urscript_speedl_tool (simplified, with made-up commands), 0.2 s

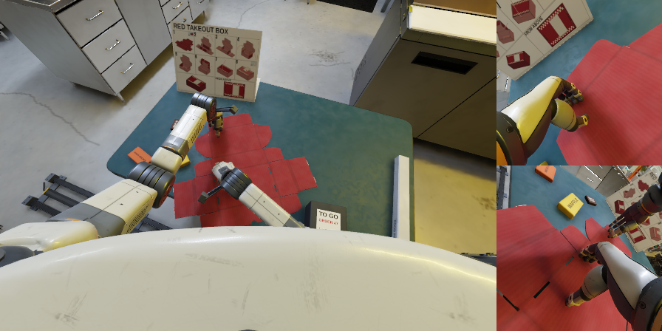R -101 692 295, 0 100 2, -51 -2 86, 89, tips 11 -8 123, 21 97 125, 2 94 124, -12 99 122, -28 99 105. L -134 685 543, -1 97 -23, -5 -23 -97, 30, tips 15 -24 124, 21 -68 125, 4 -70 125, -12 -71 122, -27 -72 109. Base. Head 0 62. Camera 1457, 0 88 47, 100 0 0

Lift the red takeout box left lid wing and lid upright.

right: speedl(in_tool([0.059, -0.025, 0.001, 0.00, 0.00, 0.30]), a=5)
right: rq_move(26)
right: set_thumb([0.000, 0.000, 0.000])
right: set_index([0.000, 0.000, 0.000])
right: set_middle([0.000, 0.000, 0.000])
right: set_ring([0.000, 0.000, 0.000])
right: set_little([0.000, 0.000, 0.000])
left: speedl(in_tool([0.042, 0.041, 0.011, 0.00, 0.00, 0.00]), a=5)
left: rq_move(169)
left: set_thumb([0.000, 0.000, 0.000])
left: set_index([0.000, 0.000, 0.000])
left: set_middle([-0.005, 0.002, -0.002])
left: set_ring([0.000, 0.000, 0.000])
left: set_little([0.000, 0.000, 0.000])
set_base([0.000, 0.000, 0.00])
set_head([0.00, 0.00])
